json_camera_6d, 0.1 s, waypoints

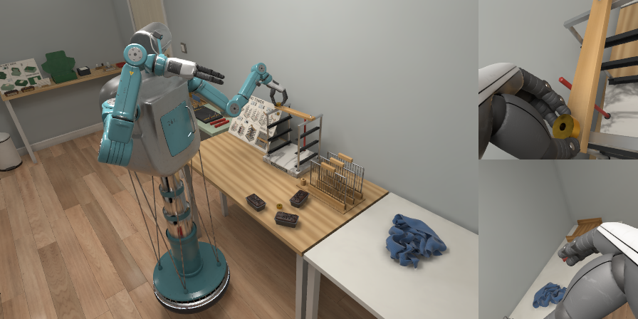R -97 -267 1062, 67 7 74, 68 33 -65, 96, tips 15 -12 123, 21 106 124, 4 106 125. L 224 -321 1913, 8 84 53, -99 1 14, 22, tips 15 -29 124, 24 -67 125, 6 -65 124. Base. Camera 1871, -8 -85 -52
{"right": {"position": [-0.097, -0.267, 1.062], "rotation": [0.285, -0.942, -0.177, 0.681, 0.329, -0.654], "gripper": 0.096, "thumb": [0.015, -0.012, 0.123], "index": [0.021, 0.106, 0.124], "middle": [0.004, 0.106, 0.125]}, "left": {"position": [0.224, -0.321, 1.913], "rotation": [-0.109, 0.537, -0.836, -0.991, 0.010, 0.136], "gripper": 0.022, "thumb": [0.015, -0.029, 0.124], "index": [0.024, -0.067, 0.125], "middle": [0.006, -0.065, 0.124]}, "base": [0.000, 0.000, 0.000]}

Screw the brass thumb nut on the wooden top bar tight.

{"right": {"position": [-0.097, -0.267, 1.063], "rotation": [0.283, -0.942, -0.179, 0.679, 0.328, -0.656], "gripper": 0.096, "thumb": [0.015, -0.012, 0.123], "index": [0.021, 0.106, 0.124], "middle": [0.004, 0.106, 0.125]}, "left": {"position": [0.223, -0.322, 1.914], "rotation": [-0.204, 0.528, -0.824, -0.976, -0.041, 0.215], "gripper": 0.024, "thumb": [0.015, -0.028, 0.124], "index": [0.024, -0.069, 0.125], "middle": [0.006, -0.067, 0.124]}, "base": [0.000, 0.000, 0.000]}
